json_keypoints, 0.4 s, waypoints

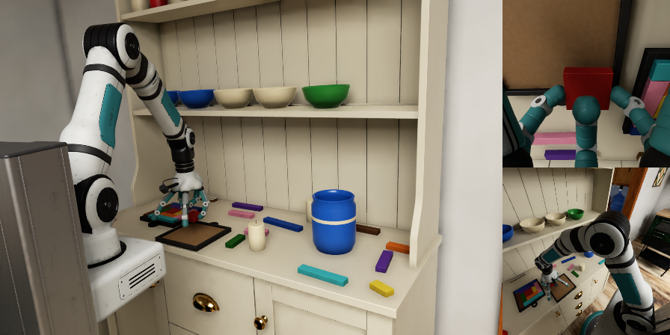R 557 112 53, 3 -1 -100, 89 46 2, 100, tips 0 -119 127, 112 -37 129, 20 28 146, 13 -17 93, -29 -10 147. Base. Camera -454 -653 489, 86 46 -23, 45 -89 -6
{"arm": {"points": [552.7, 114.0, 172.9, 503.4, 84.7, 51.5, 610.4, 140.0, 54.5], "thumb": [0.0, -118.9, 126.9], "index": [111.8, -36.5, 129.0], "middle": [20.3, 27.8, 146.4], "ring": [12.7, -17.2, 93.4], "little": [-29.1, -9.6, 146.6]}, "base": [0.0, 0.0, 0.000]}

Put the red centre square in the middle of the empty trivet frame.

{"arm": {"points": [510.9, 77.9, 165.8, 453.9, 50.1, 48.2, 557.0, 106.8, 43.7], "thumb": [0.0, -119.1, 127.7], "index": [112.4, -36.2, 128.9], "middle": [16.8, 24.9, 145.3], "ring": [12.8, -17.2, 93.1], "little": [-25.0, -6.8, 144.8]}, "base": [-0.1, -0.1, 0.000]}
